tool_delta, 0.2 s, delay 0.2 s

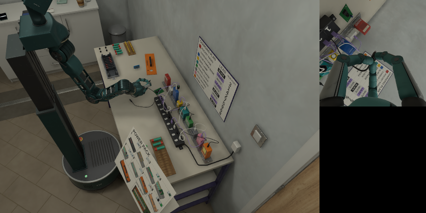R -65 1077 1095, 59 28 76, 12 -96 26, 4, tips 0 -8 136, 13 7 152, -7 4 136. Base. Camera 1298, 1 77 64, 100 -1 0

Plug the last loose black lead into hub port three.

R476452503529521448497t500511491i500500500m515491486 B500500500
